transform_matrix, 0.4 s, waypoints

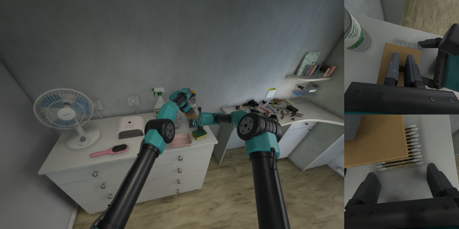R 850 -48 22, 57 22 -79, 36 -93 -1, 87. L 903 -4 105, 28 -61 -75, -91 -42 0, 13. Camera 56 14 715, 78 12 -61, 16 -99 0
right matrix: 0.741 0.357 0.569 0.850 0.279 -0.934 0.223 -0.048 0.611 -0.006 -0.791 0.022; gripper: 0.087
left matrix: 0.310 -0.910 0.277 0.903 -0.679 -0.416 -0.606 -0.004 0.666 -0.001 -0.746 0.105; gripper: 0.013

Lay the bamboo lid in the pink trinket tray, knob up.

right matrix: 0.740 0.357 0.570 0.850 0.278 -0.934 0.223 -0.048 0.612 -0.006 -0.791 0.022; gripper: 0.082
left matrix: 0.309 -0.910 0.278 0.904 -0.678 -0.415 -0.606 0.013 0.667 -0.001 -0.745 0.120; gripper: 0.000
